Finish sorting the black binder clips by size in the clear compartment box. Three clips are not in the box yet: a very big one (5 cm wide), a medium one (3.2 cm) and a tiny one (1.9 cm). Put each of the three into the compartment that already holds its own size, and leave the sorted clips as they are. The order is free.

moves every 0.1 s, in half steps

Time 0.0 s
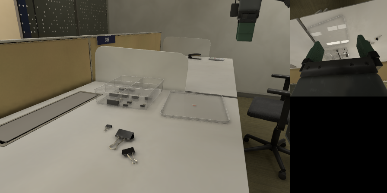C519 R579504405500600501462501407094e634436344

R500500500500500500478
R489508497498496501500
R468520490496490501500
R448534485493480504500
R435542482489472507500
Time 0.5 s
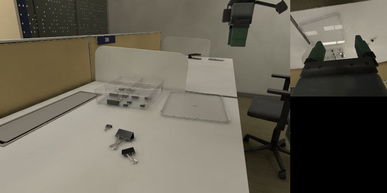C519 R571509403498600497472496404080e631436348

R428546479488466509500
R428548477488464511500
R427550475488462511500
R426548478488462511500
R426546478489464513500
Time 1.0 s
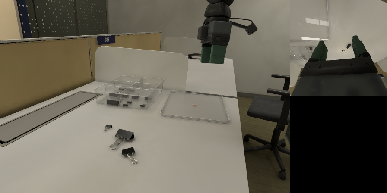C519 R552522398493599485506485401072e618438358

R428546477489464515500
R428546477491464515500
R428546479492464517500
R426548478490464517500
R426548478490464519500
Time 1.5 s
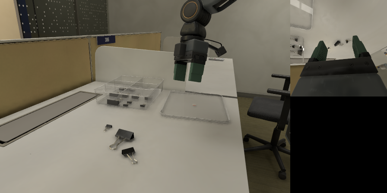C519 R532534392487595472541480411072e602444366

R426546478492466519500
R428546479492466519500
R426546478493466520500
R426548478493466522500
R426546478493466522500
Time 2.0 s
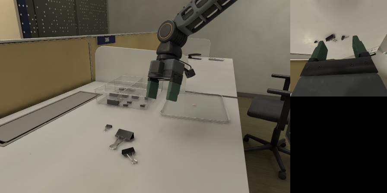C519 R513547386481590461569485430072e586455372

R427546480493466522500
R428546479494468524500
R428546479494470526500
R440538483495474522500
R453528487498480517500
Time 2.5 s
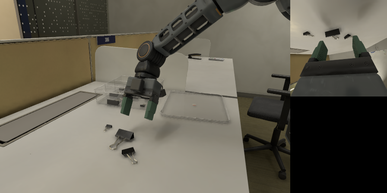C519 R495558381476584451588497452072e572470375

R473514493499488511500
R489506497
R498500501
hold
hold
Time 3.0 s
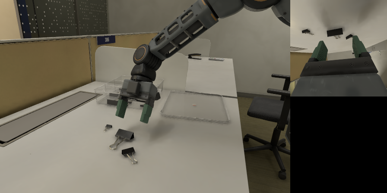C519 R493559380475583450589500455072e570473375

hold
R488512493
R478526485500502500500
R476538477
R482538478500500500460
R487532483500500500460
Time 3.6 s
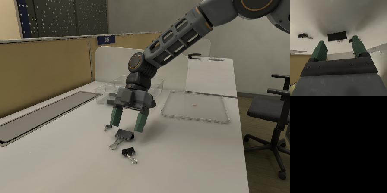C519 R488566376475583450589500454072e566479374

R493522487501500502460
R498510492500500500460
R499502498500500500460
R500500500500500500460
R500500500500500500490
R500500500500500500490
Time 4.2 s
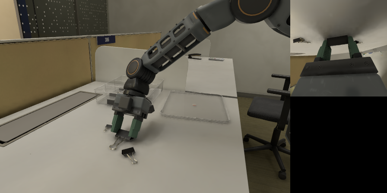C519 R487569374475583450589500454049e565481373

R500500500500500500490
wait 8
R499478502500502500500
R498456507500504500500
R495444522503514497500
R493450535506526492500
